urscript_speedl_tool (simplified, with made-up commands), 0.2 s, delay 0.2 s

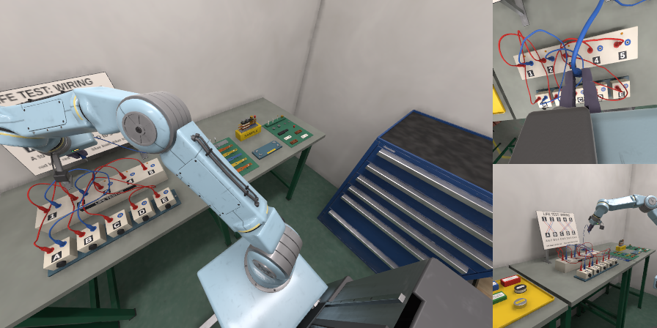R -546 373 378, -30 85 43, 81 -1 58, 10. Base. Camera 1498, 0 74 67, 100 0 0

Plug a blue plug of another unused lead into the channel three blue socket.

speedl(in_tool([-0.131, -0.021, 0.183, -0.01, 0.23, 0.01]), a=5)
rq_move(255)
set_base([0.000, 0.000, 0.00])
